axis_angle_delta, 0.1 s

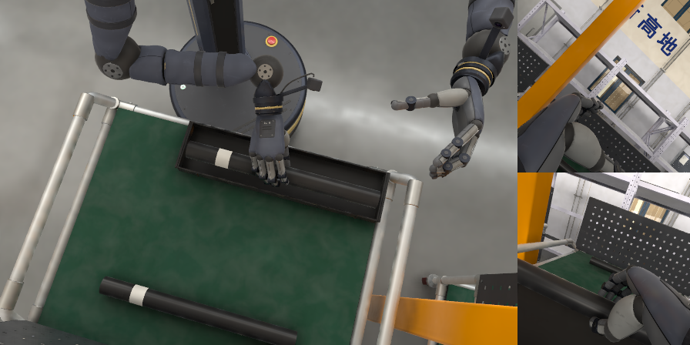R 513 -134 880, 55 -3 -84, 66 -61 45, 34, tips 16 21 125, 21 69 125, 4 70 125, -13 70 121, -28 69 110. L 623 18 1209, -13 -99 2, -95 12 -27, 96, tips 15 12 123, 21 -106 124, 4 -106 125, -13 -107 122, -28 -104 102. Camera 699 -303 1865, -21 12 -97, 49 87 0

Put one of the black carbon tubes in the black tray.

right position: -0.1 -0.1 -0.9; rotation: 0.74 0.67 0.00 1.6; gripper: 1.9; thumb: -0.1 2.0 -0.4; index: 0.0 -1.0 -0.2; middle: 0.0 -0.6 -0.2; ring: 0.0 -0.2 0.0; little: 0.1 -0.1 0.0
left position: 0.0 0.0 0.0
